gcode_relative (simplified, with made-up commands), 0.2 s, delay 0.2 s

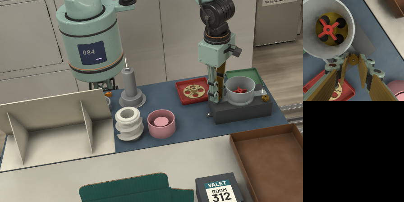R 676 473 100, 0 0 -100, 70 -71 0, 25. Camera 1817 169 1037, -78 4 -63, 13 99 -10

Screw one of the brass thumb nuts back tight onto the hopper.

G91 G1 X1.1 Y0.8 Z0.0 A0.4 B-0.2 C6.9 S39.7
